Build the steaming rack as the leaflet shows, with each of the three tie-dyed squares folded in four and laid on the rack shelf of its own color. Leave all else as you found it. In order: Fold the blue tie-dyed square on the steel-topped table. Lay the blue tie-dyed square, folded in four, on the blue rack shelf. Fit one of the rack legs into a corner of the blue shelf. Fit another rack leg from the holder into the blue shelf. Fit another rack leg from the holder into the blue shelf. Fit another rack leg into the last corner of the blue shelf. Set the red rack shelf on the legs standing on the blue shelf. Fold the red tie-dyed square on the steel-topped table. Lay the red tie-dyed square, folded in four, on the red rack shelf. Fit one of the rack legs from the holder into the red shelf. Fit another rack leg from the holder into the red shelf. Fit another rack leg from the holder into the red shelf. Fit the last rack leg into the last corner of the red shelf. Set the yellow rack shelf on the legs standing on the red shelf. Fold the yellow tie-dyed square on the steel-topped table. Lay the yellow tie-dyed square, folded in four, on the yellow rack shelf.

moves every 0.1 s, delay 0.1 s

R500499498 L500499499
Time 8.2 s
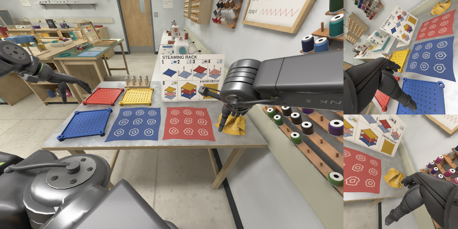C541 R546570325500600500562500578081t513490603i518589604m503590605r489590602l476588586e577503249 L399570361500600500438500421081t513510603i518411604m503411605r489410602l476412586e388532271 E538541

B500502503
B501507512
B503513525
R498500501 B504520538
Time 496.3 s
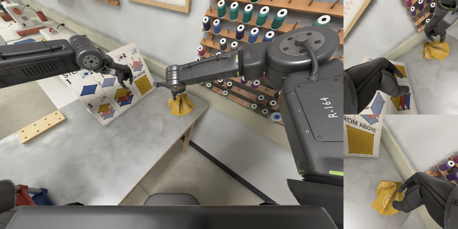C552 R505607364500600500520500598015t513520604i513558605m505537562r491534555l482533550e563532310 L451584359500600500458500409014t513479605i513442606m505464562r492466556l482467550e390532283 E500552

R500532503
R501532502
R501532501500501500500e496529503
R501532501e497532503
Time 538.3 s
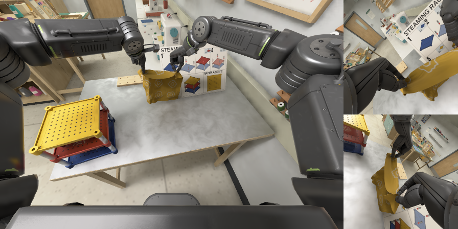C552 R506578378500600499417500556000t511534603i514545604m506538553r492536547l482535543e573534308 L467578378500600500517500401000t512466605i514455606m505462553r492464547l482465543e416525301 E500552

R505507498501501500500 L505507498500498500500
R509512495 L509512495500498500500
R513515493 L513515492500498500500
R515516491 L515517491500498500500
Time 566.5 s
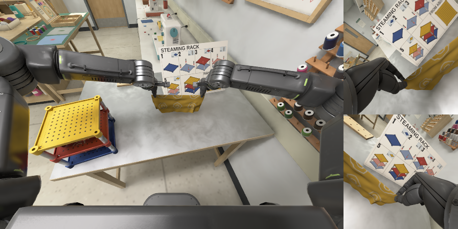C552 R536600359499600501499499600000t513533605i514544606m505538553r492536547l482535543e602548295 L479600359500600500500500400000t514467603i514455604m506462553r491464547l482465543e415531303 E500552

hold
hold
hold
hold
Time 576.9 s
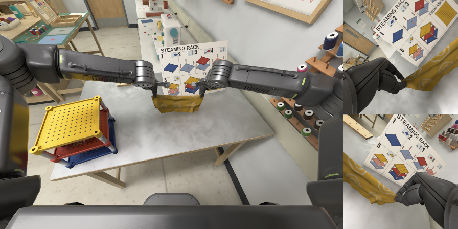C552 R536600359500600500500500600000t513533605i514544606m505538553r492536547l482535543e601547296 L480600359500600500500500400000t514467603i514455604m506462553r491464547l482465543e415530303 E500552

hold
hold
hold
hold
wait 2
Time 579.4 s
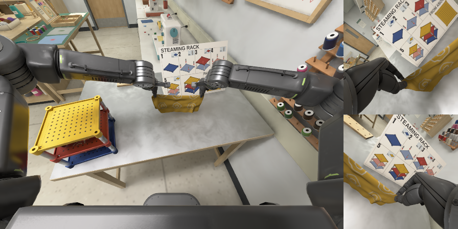C552 R536600359500600500500500600000t513533605i514544606m505538553r492536547l482535543e601547296 L480600359500600500500500400000t514467603i514455604m506462553r491464547l482465543e415530303 E500552

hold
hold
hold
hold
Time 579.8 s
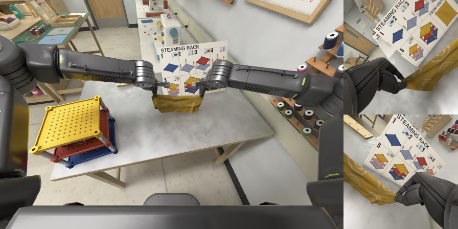C552 R536600359500600500500500600000t513533605i514544606m505538553r492536547l482535543e601547296 L480600359500600500500500400000t514467603i514455604m506462553r491464547l482465543e415530303 E500552

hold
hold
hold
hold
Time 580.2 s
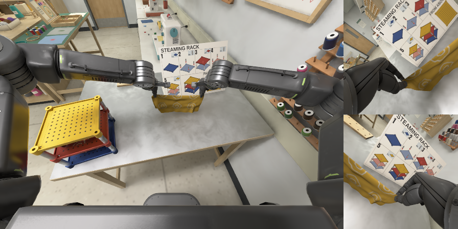C552 R536600359500600500500500600000t513533605i514544606m505538553r492536547l482535543e601547296 L480600359500600500500500400000t514467603i514455604m506462553r491464547l482465543e415530303 E500552

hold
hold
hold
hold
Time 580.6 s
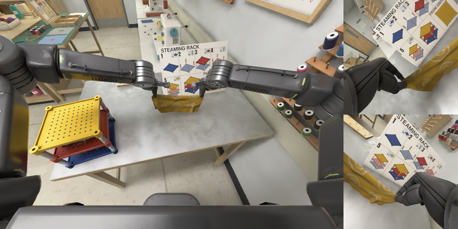C552 R536600359500600500500500600000t513533605i514544606m505538553r492536547l482535543e601547296 L480600359500600500500500400000t514467603i514455604m506462553r491464547l482465543e415530303 E500552

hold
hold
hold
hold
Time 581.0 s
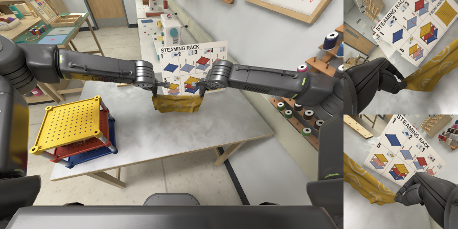C552 R536600359500600500500500600000t513533605i514544606m505538553r492536547l482535543e601547296 L480600359500600500500500400000t514467603i514455604m506462553r491464547l482465543e415530303 E500552

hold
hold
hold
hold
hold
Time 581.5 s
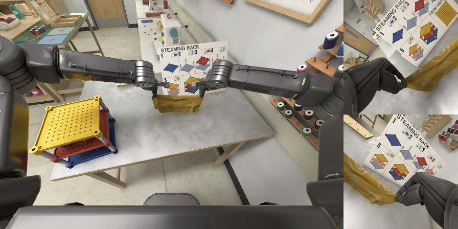C552 R536600359500600500500500600000t513533605i514544606m505538553r492536547l482535543e601547296 L480600359500600500500500400000t514467603i514455604m506462553r491464547l482465543e415530303 E500552

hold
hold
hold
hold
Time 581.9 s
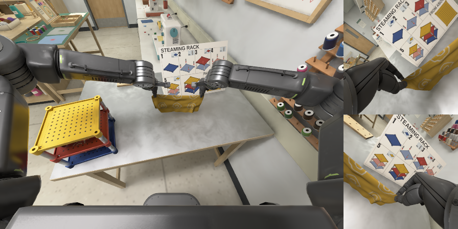C552 R536600359500600500500500600000t513533605i514544606m505538553r492536547l482535543e601547296 L480600359500600500500500400000t514467603i514455604m506462553r491464547l482465543e415530303 E500552

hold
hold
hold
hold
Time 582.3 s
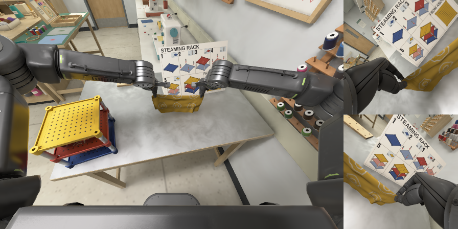C552 R536600359500600500500500600000t513533605i514544606m505538553r492536547l482535543e601547296 L480600359500600500500500400000t514467603i514455604m506462553r491464547l482465543e415530303 E500552

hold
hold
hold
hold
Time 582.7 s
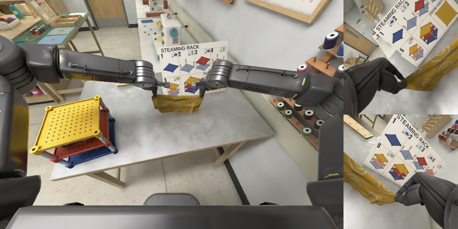C552 R536600359500600500500500600000t513533605i514544606m505538553r492536547l482535543e601547296 L480600359500600500500500400000t514467603i514455604m506462553r491464547l482465543e415530303 E500552

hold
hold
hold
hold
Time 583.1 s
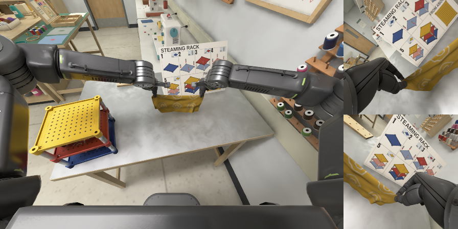C552 R536600359500600500500500600000t513533605i514544606m505538553r492536547l482535543e601547296 L480600359500600500500500400000t514467603i514455604m506462553r491464547l482465543e415530303 E500552

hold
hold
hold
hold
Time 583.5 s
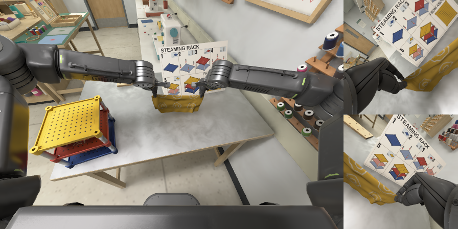C552 R536600359500600500500500600000t513533605i514544606m505538553r492536547l482535543e601547296 L480600359500600500500500400000t514467603i514455604m506462553r491464547l482465543e415530303 E500552

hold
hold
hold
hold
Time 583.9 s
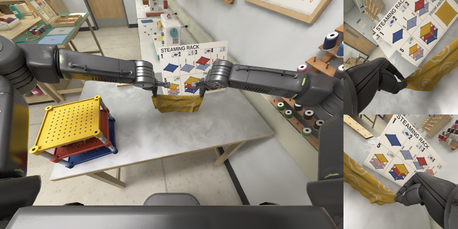C552 R536600359500600500500500600000t513533605i514544606m505538553r492536547l482535543e601547296 L480600359500600500500500400000t514467603i514455604m506462553r491464547l482465543e415530303 E500552

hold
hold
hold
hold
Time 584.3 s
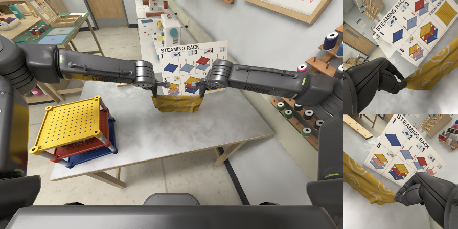C552 R536600359500600500500500600000t513533605i514544606m505538553r492536547l482535543e601547296 L480600359500600500500500400000t514467603i514455604m506462553r491464547l482465543e415530303 E500552

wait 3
R500502499 L500502499
R500505498 L500505498
R500509497 L500509497
R500513496499500500500e499504501 L501513496
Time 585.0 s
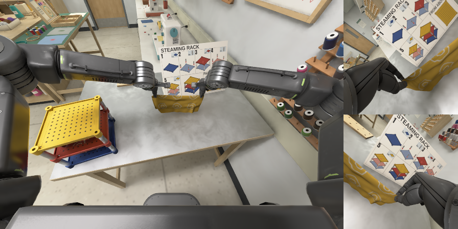C552 R536601359500600500500500600000t513533605i514544606m505538553r492536547l482535543e601548296 L480601359500600500500500400000t514467603i514455604m506462553r491464547l482465543e415531304 E500552

R500515495e499504501 L501516494
R500517494 L501517493499500499500
R500516492 L500516492500500499500
R501515490501500500500 L500515491
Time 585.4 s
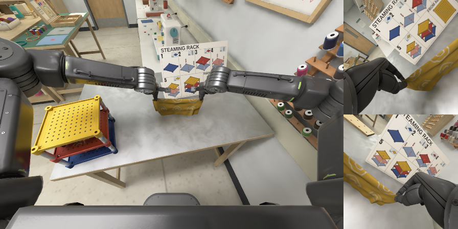C552 R536605358500600500500500600000t513533605i514544606m505538553r492536547l482535543e601549296 L480605358500600500500500400000t514467603i514455604m506462553r491464547l482465543e416533304 E500552

R501514489 L500514489501500500500
R501513487 L500513487
R500513486501500500500 L500513486502500500500e502506502
R500512484502500500500 L501512484
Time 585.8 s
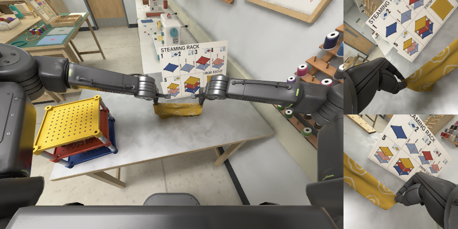C552 R536610355500600500500500600000t513533605i514544606m505538553r492536547l482535543e602552295 L480610355500600501500501400000t514467603i514455604m506462553r491464547l482465543e415536305 E500552

R500511483 L501512483502500500500
R500511482502500500500 L500512482
R500511482 L500511482501500500500
R500511482 L500511482501500500500
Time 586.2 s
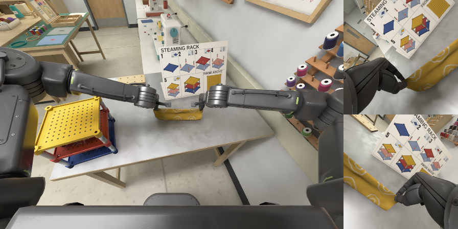C552 R536615350500600503500497600000t513533605i514544606m505538553r492536547l482535543e604554293 L481615349500600503500503400000t514467603i514455604m506462553r491464547l482465543e415538305 E500552

R501512482501500499500 L500511482
R501512482 L500512482502500500500
R500512483502500500500e504506496 L500512483
R500512483502500500500e504506496 L500512483502500500500
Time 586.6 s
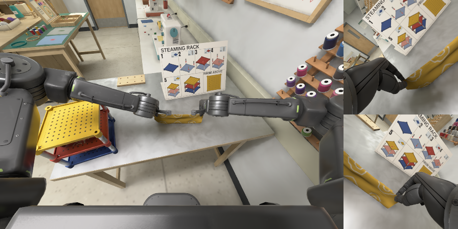C552 R536619343501600504500496600000t513533605i514544606m505538553r492536547l482535543e606558291 L481619343500600505500505400000t514467603i514455604m506462553r491464547l482465543e414542305 E500552

R500512484503500500500e504506496 L500512484502501500500
R501512484 L501513484502501500500
R500512484502500500500 L501512484502501500500e503509502
R501512484502500500500 L501513484502501500500e503510502
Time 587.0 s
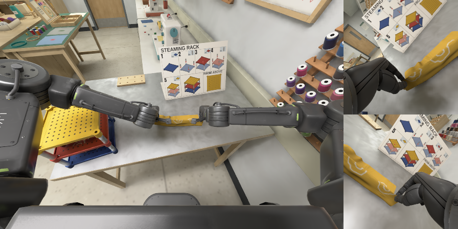C552 R537623339500600507500493600000t513533605i514544606m505538553r492536547l482535543e606559290 L481623339500600507500507400000t514467603i514455604m506462553r491464547l482465543e414545305 E500552

R500513484502500500500 L500512484503501500500e503508502
R500512484503500500500 L500512484503501500500e503510502
R500512484 L501512484
R501512483502500500500 L500513484502501500500
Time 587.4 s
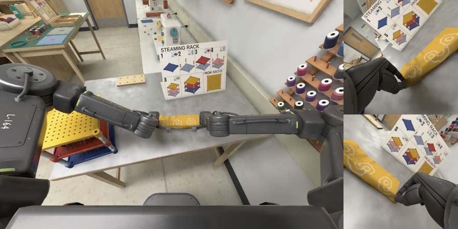C552 R537627334500600509500491600000t513533605i514544606m505538553r492536547l482535543e607562289 L481627334501600510499510401000t514467603i514455604m506462553r491464547l482465543e415547306 E500552

R501512484502500500500 L500512483502502500500
R500511484502500500500 L500511483502502500500
R500510484502500500500 L500510484
R500509485 L500509486501501500500
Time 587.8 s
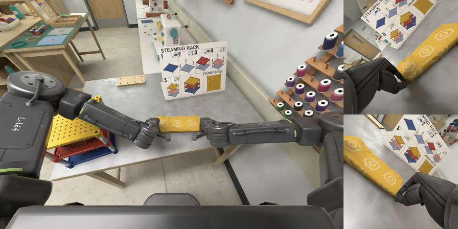C552 R537632328500599512500488599000t513533605i514544606m505538553r492536547l482535543e608566287 L481632328501599512497512401000t514467603i514455604m506462553r491464547l482465543e416552306 E500552

R500507488 L500507489501501500500
R499505492501500500500 L500505492
hold
L499501497
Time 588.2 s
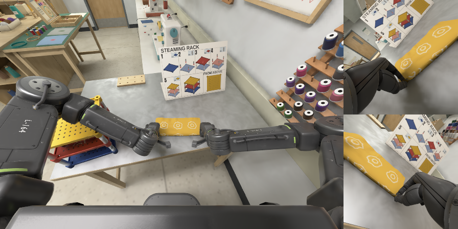C552 R537635324500599513500487599000t513533605i514544606m505538553r492536547l482535543e608569286 L482635324501599513496513401000t514467603i514455604m506462553r491464547l482465543e416556307 E500552

hold
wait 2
Rt501513496i502487495l500501500
R500499499t500507497i501493497m500500502r500500501l500500501 Lt500497499i501502499m500500502r500500501l500500501
Rt500495499i499506500m500499506r500499503l501499505 Lt499507501i499492501m500501505r501502505l501502503
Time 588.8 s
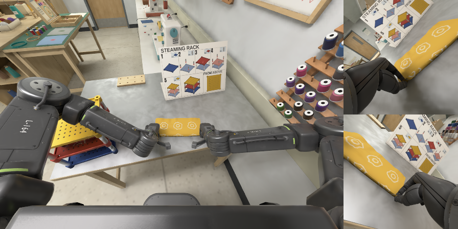C552 R537635324500599513500487599000t513533605i514544606m505538553r492536547l482535543e608569286 L481635324501599513495513401000t514467603i514455604m506462553r491464547l482465543e416556306 E500552

Rt500486500i499515500r500498507l501498504 Lt499514501i499486501m500502507r500501505l501502506
Rt500485500i499516500m500500504l500498505 Lt499514501i498485501m500501507r500501503
Rm500500502l500499503 Li499491500r500500502
Rt500495500m500500502r500500502l500500503 Lr500500502
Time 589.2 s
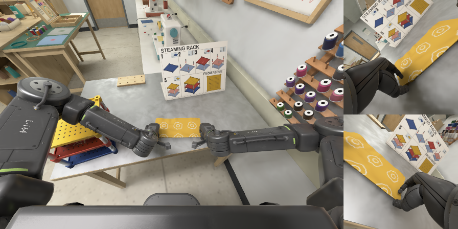C552 R537635324500599514500486599014t512521605i513558606m505537559r492534554l482533548e608569286 L481635324501599513496513401014t513479604i513442605m506464560r491465552l482467549e416556306 E500552

Rt500499500i500501500m500500502 Lm500500502l500500501
Rm500500502r500500501 Lr500500502l500500501
Rm500500502
hold
Lr500501501
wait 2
L500499499
R500498499 L500498499
